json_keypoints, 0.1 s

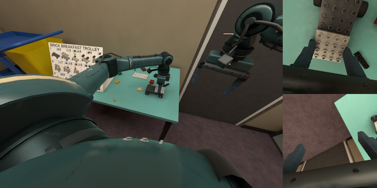R 478 -15 250, 0 0 -100, 0 100 0, 110. L 556 215 52, -2 -1 -100, 95 31 -3, 57. Base. Head 35 47. Camera 91 45 500, 56 40 -73, 58 -82 0
{"right": {"points": [477.7, -15.3, 370.1, 478.1, -80.2, 250.1, 478.1, 49.8, 250.2]}, "left": {"points": [558.7, 217.1, 172.3, 592.4, 227.2, 51.3, 519.4, 203.5, 53.4]}, "base": [0.0, 0.0, 0.000], "head": [0.617, 0.820]}

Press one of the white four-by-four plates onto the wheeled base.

{"right": {"points": [480.4, -14.4, 369.1, 480.4, -79.4, 249.1, 480.4, 50.6, 249.1]}, "left": {"points": [551.0, 217.3, 153.9, 585.8, 228.8, 34.8, 522.4, 208.1, 33.0]}, "base": [0.1, 0.0, 0.000]}
